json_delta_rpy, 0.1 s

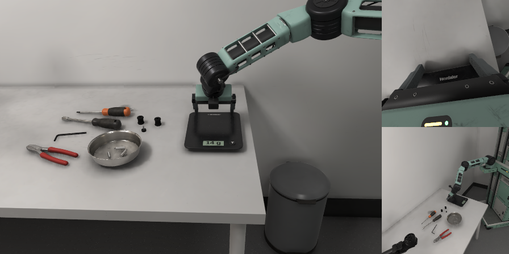R 851 131 22, 37 -39 -84, -71 -70 0, 110. Camera 145 819 532, 67 -55 -51, -65 -76 -4

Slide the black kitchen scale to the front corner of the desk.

{"arm": {"position": {"x": -12.2, "y": 17.7, "z": -0.1}}}
